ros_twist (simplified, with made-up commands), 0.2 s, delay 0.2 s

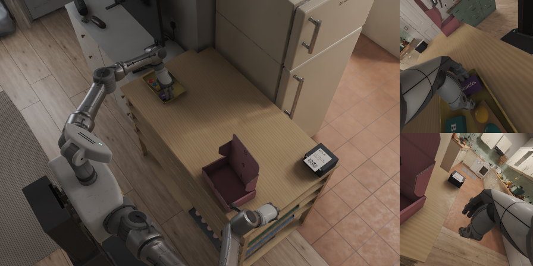R 565 -437 993, 14 -1 -99, 99 -7 14, 36, tips 14 25 134, 25 77 136, 6 77 135, -11 43 71. L 662 482 847, 0 1 -100, 4 100 1, 60, tips 12 -13 134, 26 -89 136, 7 -89 136, -11 -43 72. Base. Camera 21 -773 2549, 31 45 -84, 80 -60 -2

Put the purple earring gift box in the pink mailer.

right_twist: {linear: {x: 0.000, y: 0.000, z: 0.000}, angular: {x: 0.00, y: 0.00, z: 0.00}}
right_gripper: {position: 0.035}
right_thumb: {thumb_x: 0.000, thumb_y: 0.000, thumb_z: 0.000}
right_index: {index_x: 0.000, index_y: 0.000, index_z: 0.000}
right_middle: {middle_x: 0.000, middle_y: 0.000, middle_z: 0.000}
right_ring: {ring_x: 0.000, ring_y: 0.000, ring_z: 0.000}
left_twist: {linear: {x: -0.004, y: 0.003, z: -0.006}, angular: {x: 0.00, y: 0.00, z: 0.00}}
left_gripper: {position: 0.060}
left_thumb: {thumb_x: 0.000, thumb_y: 0.000, thumb_z: 0.000}
left_index: {index_x: 0.000, index_y: 0.000, index_z: 0.000}
left_middle: {middle_x: 0.000, middle_y: 0.000, middle_z: 0.000}
left_ring: {ring_x: 0.000, ring_y: 0.000, ring_z: 0.000}
cmd_vel: {linear: {x: 0.000, y: 0.000}, angular: {z: 0.00}}
